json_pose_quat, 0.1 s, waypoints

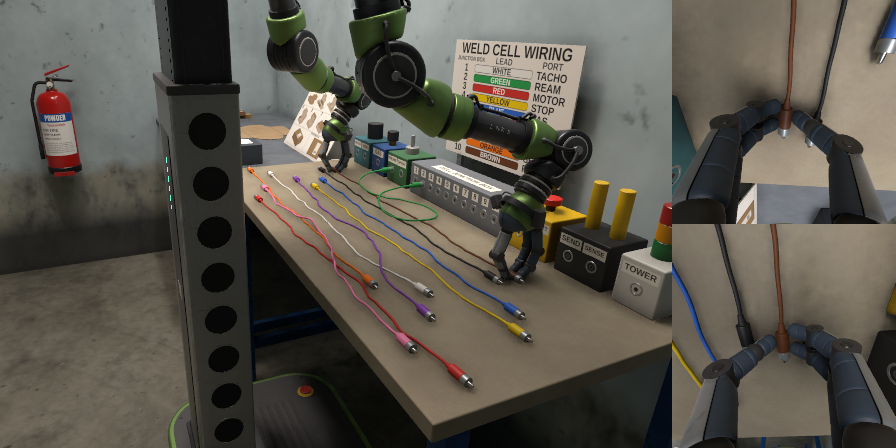R 388 -348 16, 0 0 -100, 100 4 0, 13, tips 0 -17 145, 12 13 146, -12 13 146. L 367 445 18, -1 0 -100, -100 -3 1, 12, tips 0 17 147, 12 -12 147, -12 -12 147. Base. Camera -262 -988 436, 38 85 -37, 92 -40 2
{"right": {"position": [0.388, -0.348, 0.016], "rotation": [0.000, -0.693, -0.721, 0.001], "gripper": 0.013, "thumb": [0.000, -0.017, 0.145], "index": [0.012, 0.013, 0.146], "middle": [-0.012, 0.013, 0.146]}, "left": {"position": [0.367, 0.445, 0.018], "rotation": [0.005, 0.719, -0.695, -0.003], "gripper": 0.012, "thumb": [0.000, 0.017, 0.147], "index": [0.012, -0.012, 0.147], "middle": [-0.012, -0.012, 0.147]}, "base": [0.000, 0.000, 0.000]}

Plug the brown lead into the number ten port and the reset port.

{"right": {"position": [0.388, -0.347, 0.010], "rotation": [-0.005, -0.692, -0.722, -0.002], "gripper": 0.002, "thumb": [0.000, -0.013, 0.145], "index": [0.012, 0.010, 0.146], "middle": [-0.012, 0.010, 0.146]}, "left": {"position": [0.368, 0.445, 0.011], "rotation": [0.003, 0.718, -0.696, -0.001], "gripper": 0.000, "thumb": [0.000, -0.002, 0.138], "index": [0.012, 0.001, 0.141], "middle": [-0.012, 0.001, 0.141]}, "base": [0.001, 0.000, -0.001]}
